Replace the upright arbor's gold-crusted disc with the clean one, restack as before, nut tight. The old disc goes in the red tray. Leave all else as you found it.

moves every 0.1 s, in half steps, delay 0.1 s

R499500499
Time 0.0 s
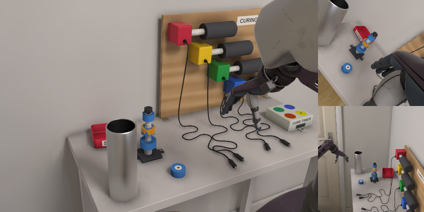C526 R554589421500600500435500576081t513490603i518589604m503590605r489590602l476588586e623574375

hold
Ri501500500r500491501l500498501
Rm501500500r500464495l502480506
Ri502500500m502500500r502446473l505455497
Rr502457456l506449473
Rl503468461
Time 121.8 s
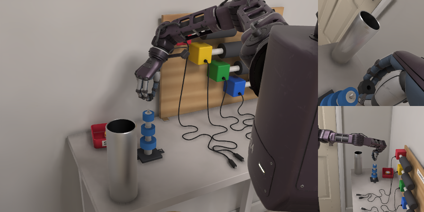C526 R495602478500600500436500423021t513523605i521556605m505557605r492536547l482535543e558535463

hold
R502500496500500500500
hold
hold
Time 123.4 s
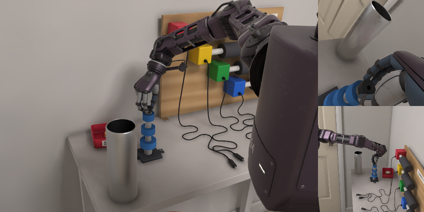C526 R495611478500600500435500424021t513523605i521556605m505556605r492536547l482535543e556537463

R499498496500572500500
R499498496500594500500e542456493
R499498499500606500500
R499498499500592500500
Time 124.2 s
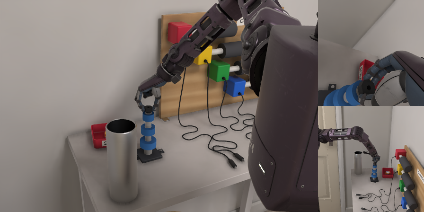C526 R495611478500600500402500522021t513523604i521556605m505557605r492536547l482535543e556514459

R497496497501582501500e408452478
R499496499503596500500t503518494i498491497
R499498499501608499500e389472465
R497498500501614499500e400486466
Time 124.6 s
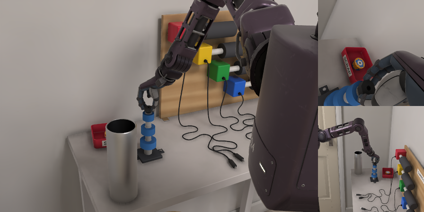C526 R495611478500600500431500572021t513523605i521555605m505557605r492536547l482535543e536506453

R500498500501618499500e426504477
R500496500500620500500
R501496501500620500500
R500496500500618500500
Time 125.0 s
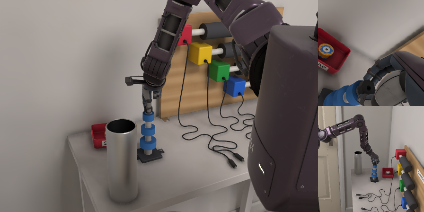C526 R495611478500600500507500600021t513523604i520555605m505556605r492536547l482535543e522508449

R500496497500618500500
R500498497501610501500
R501498499500584503500e476530497
R501498499499554501500t501511497i499494499m500495498
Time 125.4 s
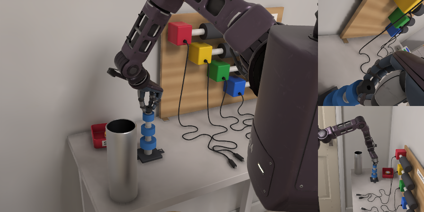C526 R495612478501600501570499572021t514523604i521556605m505557605r492536547l482535543e516513448

R500498497500530500500t500503500i500499500m500499500
R500498497500516500500t500498500i500501500m500501500
Rt500496500i500503500m500503500
R501498499500488500500t500496500i500504500m500504500
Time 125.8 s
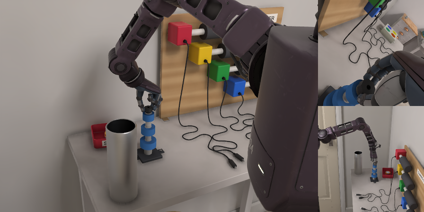C526 R495611478500600500587500549024t513521605i521558605m505558605r492536547l482535543e514516448

R501498499500446500500
R501498499501406501500t500497500i500501500r500500501l500500501
R503498497500384500500i499500500r500498505l500499504
R503498497500380500500t499499500i499500500r500499504e547470514
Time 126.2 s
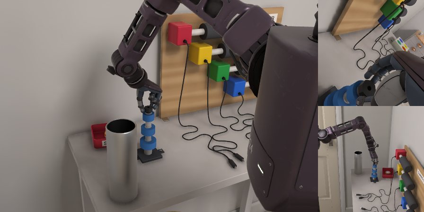C526 R495611478500600500558500581031t513518605i521561605m505562605r492536547l482535543e517510447

R501498499500380500500i499501500r500498504l500499502
R499500499499380501500r500499504l501498503
R500500497500380500500l501499503e582496529
R499498496501382501500r500501503
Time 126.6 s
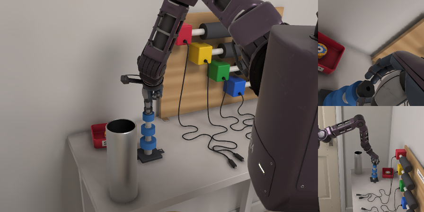C526 R495611478500600500488500599032t513517605i520561605m505562605r492533552l482533547e527507451

R499498496501382501500r500500501
R499498499501386501500r500500501l500500501
R501500499500394500500
R501500499500406500500
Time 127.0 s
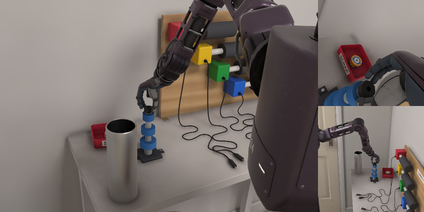C526 R495611478500600500414500551032t513517605i520562605m505562605r492534555l482532549e552512458

R500500497501408499500
R497500497501402499500e549574516
R497498497500398500500
R495496497499390501500
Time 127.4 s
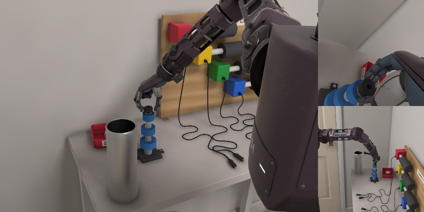C526 R496612478501600501400501495032t513517605i520562605m505562605r492534555l482532550e562522461

R496496496499394501500
R499498496500418500500
R502498496499446499500t500505500i500495500m500495500
R502498496499470499500
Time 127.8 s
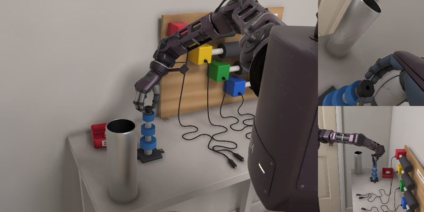C526 R495612478500600501430500429032t513517605i520562605m505562605r492534555l482532550e556536463

R502498496500486500500t500505500i500495500m500495500
Rt500500499i500495500m500494500
R499500496500512500500t500499500i500495500m500494500
R497500497500554500500t500504499i500499499m500499499
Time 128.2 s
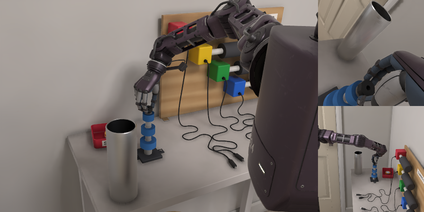C526 R495611478500600500437500423024t512519605i520556606m505556606r492534555l482532550e555537463

R500500497501594499500t501513498i499498499m500498498r500500499l500501499
R501498499501614499500t502521495i499496498m500496497r500500497l500500498
R501498499500614500500t502521494i499493498m500493497l501500498
R499498499500606500500i499491498m500491497l501500498
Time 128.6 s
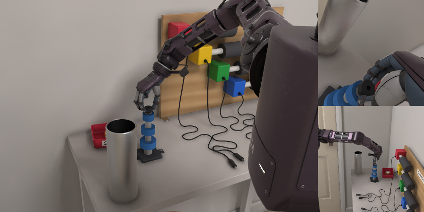C526 R495612478501600501406501466022t512522604i520556605m505556605r492534554l482533549e561527461

R497498497501598501500t503517495m499489497r500500498l501500498
R495496497500600503500m499489496r500500498l500500498
R496496498500608503500r500500498l500500498e420452483
R497498500500616500500
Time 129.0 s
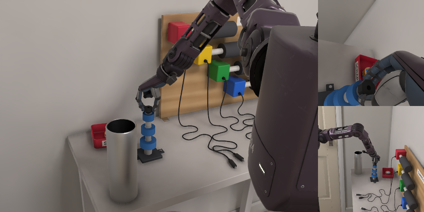C526 R495611478500600499411500545020t512522605i520555605m505555605r492534551l483533546e550511457

R499498499501620499500t503519494m500491496r499500498l500501498
R499498499501618499500e428504489
R500498500501618499500
R499498499501618499500r500501499l500501499e441526494
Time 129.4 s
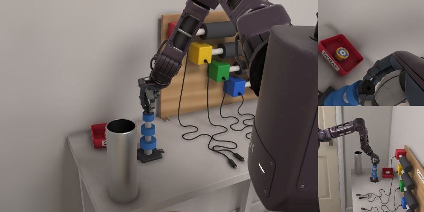C526 R495612478500600500474500596020t512522605i520555605m505555605r492533549l482534544e535511455

R499498499500620500500
R501498499500618500500e443528490
R501498499500620500500e440524484
R500498497500600500500r500501499l500501499e440516478
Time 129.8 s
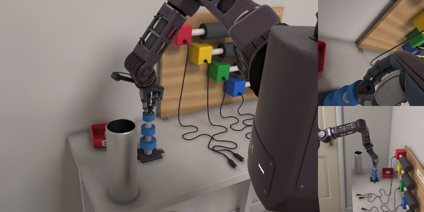C526 R495612478500600500554500584020t513522605i520555605m505555605r492534548l482534543e523516453

R500498497500570500500t502517495m500492497e456510480
R500498497501542501500t501508498i499496499m500496499
R500498497500524500500t500499500i499500500m500499500r500499501l500499501e484502491
R501498499499510501500t500497500i500502500m500502500
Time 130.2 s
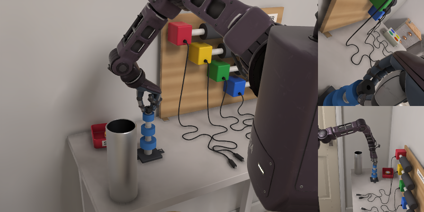C526 R495612478500600501586499552021t513522604i520556606m505556606r492535547l482535543e517518450

Rt500496500i500504500m500504500
Rt500495500i500506500m500506500r500500502l500500501
Rt500497500r500500503l500500503
Ri500502500m500502500r500499503l500499502
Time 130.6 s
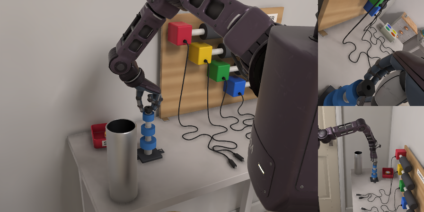C526 R495612478500600500587500549029t513518605i520560606m505560606r492534549l481534544e516517450

Rr500500505l501498503
Rl501499503
R503498497l501499502
Rl500500501
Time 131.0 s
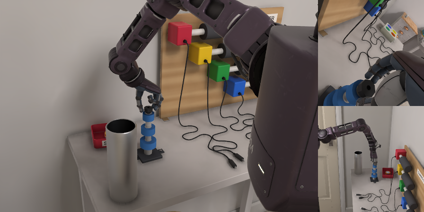C526 R495612478500600500587500550033t513516604i520562606m505562606r492534554l482533548e516517450

Rr500500501l500500501
hold
Rl500500501
Rl500500501
R503498497500490500500
R503498497500450500500
R501498499500410500500e513464494
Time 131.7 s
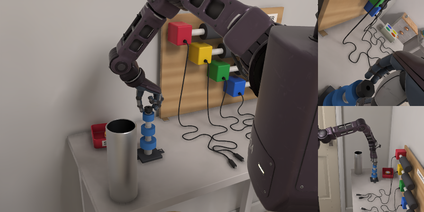C526 R495611478500600500584500555033t513516604i520562606m505562606r492534556l482533550e518516450

R500498497501388501500
R502498496501382501500
R502498496500382500500
R501500499500382500500e561484521
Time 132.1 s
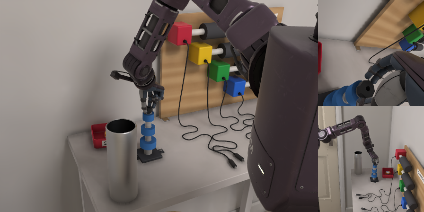C526 R496611478500600500522500598033t513516604i520562606m505562606r492534556l482533550e524508450

R499500499500380500500
R497498497500382500500
R497498497501380501500
R500498497501384501500
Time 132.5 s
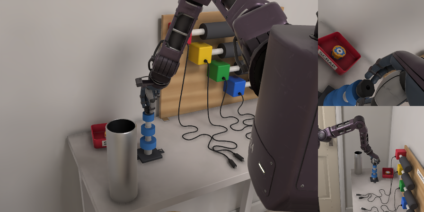C526 R495611478500600499451501587033t513516604i520562606m505562606r492534556l482533550e536507454

R502500496501400501500
R501500499500414500500
R499500499500418500500
R499498499501414499500
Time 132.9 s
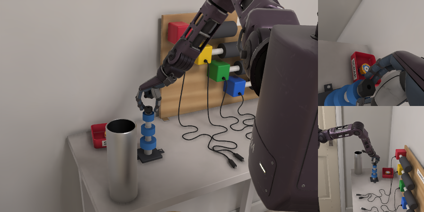C526 R496612478500600500406500533033t513516604i520562606m505562606r492534556l482533550e555514459

R497498497500410500500
R497498497500404500500
R495498497499394501500
R496496496500400500500
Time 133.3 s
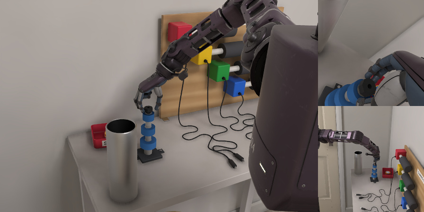C526 R496612478500600500404500471033t513516604i520562606m505562606r492534556l482533550e563528461

R497496497500426500500
R500498497500454500500t500505500i500494500m500494500
R502498496499476499500
R502498496499490499500t500505500i500493500m500494500
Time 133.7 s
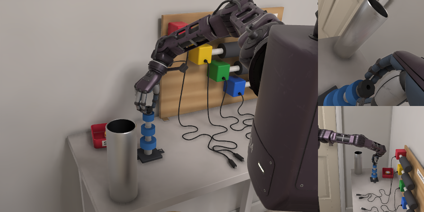C526 R495612478500600500435500424028t513519605i520559606m505559606r492534556l482533550e556537463

R500498497500496500500t500504500i500493500
R500500497500524500500t500501500i500497499m500498499
R500500497500568500500t501508498i499495498m500495498r500500499l500500499
R503500497501602499500t501515496i498493497m500493497r500500497l501500498
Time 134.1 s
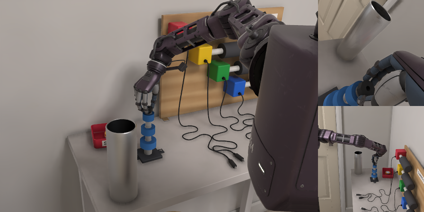C526 R495612478500600500428500430023t512520605i521555606m505556606r492534556l482533550e558534462

R503498497501616499500t502518495i498492498m500492497
R503498497500610500500i498490497l501501498
R501498499501594501500m500491496r500500498l501500498
R500496497501582501500r500500498l500500498
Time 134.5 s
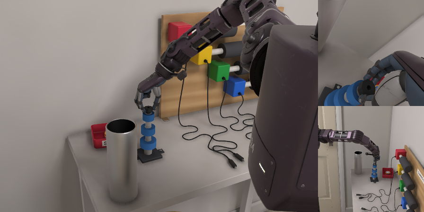C526 R496612478501600500400501490021t512523604i520556606m505556605r492534553l483533548e563524461

R497496497500586503500r500500498l500500498
R499496499499602501500
R499496499500614500500t503516495m499492497r500500498l500500498e398458476
R500498497501616499500
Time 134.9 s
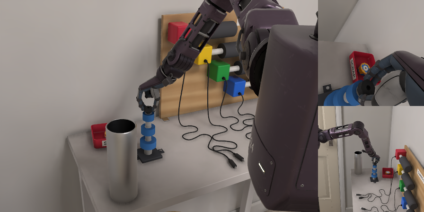C526 R495612478499600499420500560021t512522604i520556605m506556605r492534551l482533545e544509456

R501498499501618499500e411490475
R503498500501620499500r500501498l500501499
R501496499501620499500e419508475
R501496499500620500500
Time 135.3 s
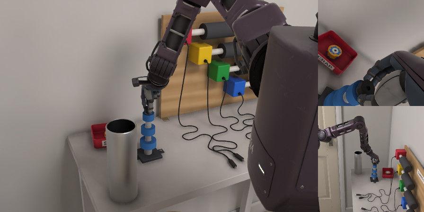C526 R495612478500600500490500599020t513522604i520555605m505555605r492534548l482533544e527509451

R503498497500618500500
R503498497500618500500t502517495r499501499l500501499e459534493
R503498497500608500500e461532492
R502498496500576500500
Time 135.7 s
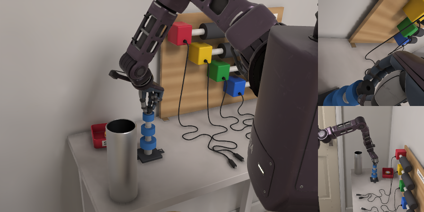C526 R495612478500600501567499574020t513522604i520555605m504555605r492535547l482534543e517515449

R502498496499546501500t501510498i499495499m500496499
R503498497499526501500t500501500i500499500m500499500
R503498497500512500500t500498500i500502500m500502500r501500500l500499501
Rt500496500i500504500m500504500
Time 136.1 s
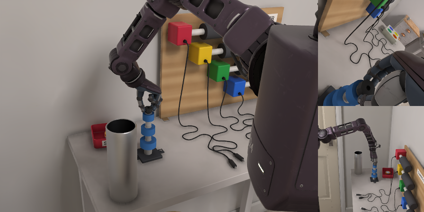C526 R495612478500600500586500551022t513521605i520556606m505555605r491535547l482535542e516517450

R501498499500480500500t500495500i500506500m500506500r500500501
R501498499500438500500t500496500r500497503l500500501
R501498499501400501500t500499500r500499505l501499504e516460494
R503498497501384501500m501501500r500499503
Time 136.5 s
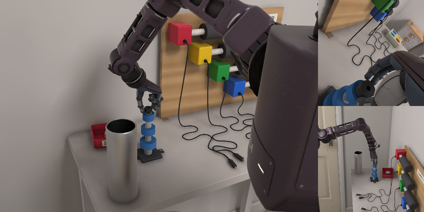C526 R495612478501600500577500564032t513516605i520561606m505561605r492535548l481534544e517515449

R502498496500382500500r500500502
R500498497500380500500r500500502
R499498499500382500500l500500501e568486522
R500498497500382500500r500500502l500500501
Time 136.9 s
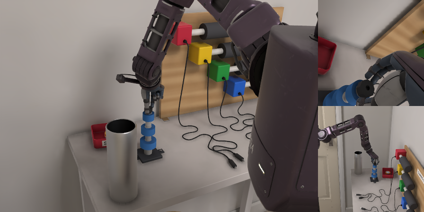C526 R495612478500600500505500600033t513517605i520562606m505562605r492534552l482533547e524508450

R500500497500380500500l500500501
R499498496501380501500r500500502l500500501
R500498497501388501500l500500502
R500500497500404500500
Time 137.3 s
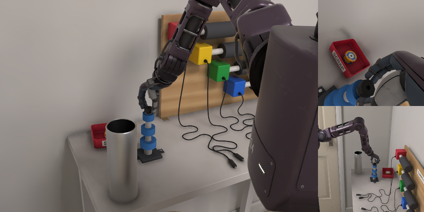C526 R495611478500600500429500571033t513517605i520562606m506562605r492534554l482533548e543508456

R501500499500418500500
R499500499501422499500
R497500497500416500500
R497498497500410500500
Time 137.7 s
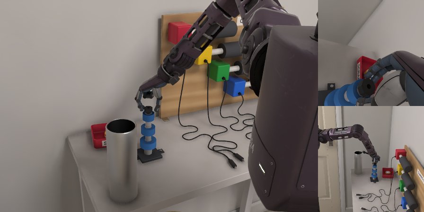C526 R496612478500600500401500516033t513517605i520562606m506562605r492534555l482533550e560518460

R495496497499400501500
R497496497500392500500
R497498497500406500500
R499498496500432500500
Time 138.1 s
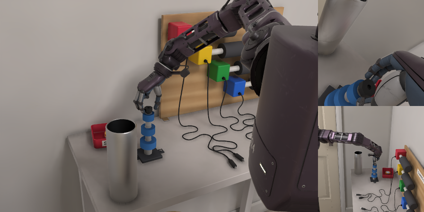C526 R496612478500600501414500450033t513517605i520562606m506562605r492534555l482533550e561532462

R499498496499462499500
hold
hold
R502498496500500500500
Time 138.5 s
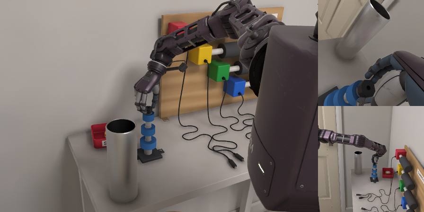C526 R496612478500600500434500424033t513517605i520562606m506562605r492534555l482533550e556537463

hold
R500500497
Rt500505500i500494500m500495500
R499500499500496500500
R499498499500494500500t500505500i500493500m500495500
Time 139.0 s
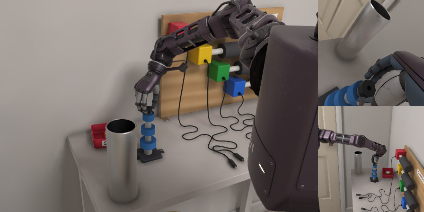C526 R496612478500600500435500424028t513519605i520559606m506559605r492534555l482533550e556537463

R500498497500494500500t500504500i500493500m500494500
R500498497500512500500t500499500i500495500m500499500
R500500497500554500500t500506498i499496498m500497498
R501500499501594499500t501514496i499495497m499495497r500500498l500500498
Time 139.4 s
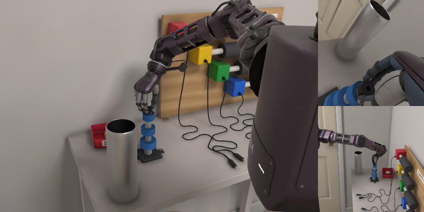C526 R495612477500600500426500433022t513520605i520554606m506556606r492534555l482533550e558535463

R501498499503612500500t502520494i498492497m499492497l501500498
R501498499501614501500t502518495r500500497
R501498499501600501500m500491497l501500498
R500496500500586500500t501515495i499490497r500500498
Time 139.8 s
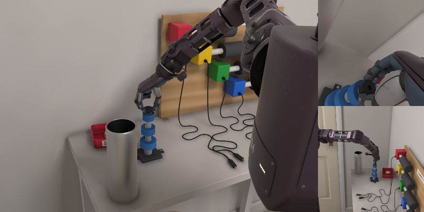C526 R496612477500600500400500493020t513524604i520556606m505557605r492534553l483533548e563525461

R497496500499580501500m500490496r500500498l500500498
R497496500500592503500r499500498l500500498
R499496499501608501500
R500496500501618499500t501517495r500500498l500500498
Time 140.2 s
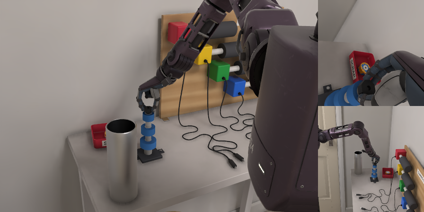C526 R495612478499600499421500561020t513523604i521555605m505556605r492533550l482533545e546510457

R500498500501618499500
R503496500501618499500
R504496499501620499500i498492498m500492497r500501499l500501499e417504472
R504498499500622500500
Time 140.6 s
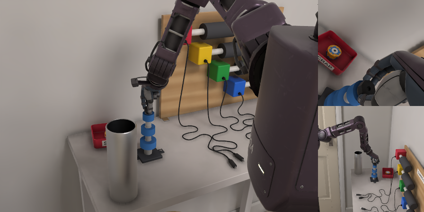C526 R495612478500600500481500598020t513522604i521554605m505556605r492533549l482533544e532508453

R504498499500620500500e440522484
R504496499500620500500
R504498496500616500500r499501499l500501499
R504498496499590501500e473532497
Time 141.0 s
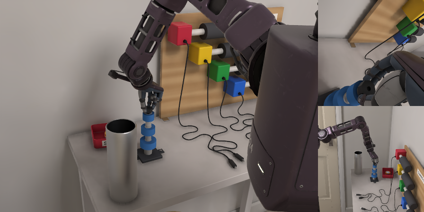C526 R495612478500600501560499580020t513522604i520554605m506556605r492534548l482534543e519512449

R504498496499558501500t501513496i499494498m499494498
R503498495500532500500t500505499i500498499m500498499r501500500l500499500
R504498496500518500500t500499500i500501500m500501500r501499501
R504498496t500496500i500503500m500503500l500499501
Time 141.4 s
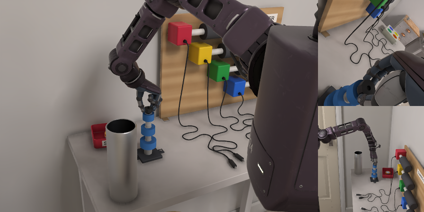C526 R495612478500600500586500551021t513522604i521555605m506557605r492535547l482534543e515516449

R503498497500494500500t500495500i499505500m500505500
R503498497500454500500t499495500i499507500m500505500r500500503l500500502
R501498499500412500500t499497500m500503500l501500502
R501498499500388500500t500499500i500502500r499501504l501499505e519458494
